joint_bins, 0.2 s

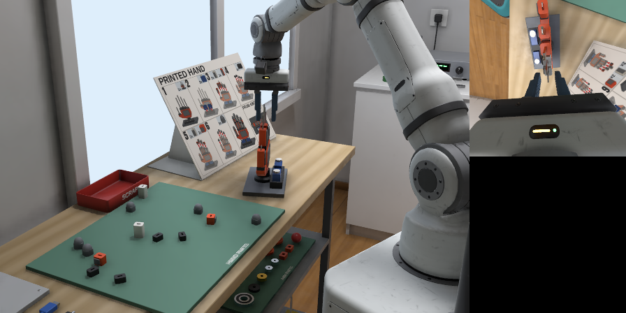R joints 13 38 80 0 63 34, 662 -136 177, -1 1 -100, 73 68 0, 29. Torso joints 475. Base. Camera -359 812 600, 72 -59 -36, -64 -77 0

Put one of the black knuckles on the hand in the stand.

126 118 123 128 142 129 66 128 128 128 128
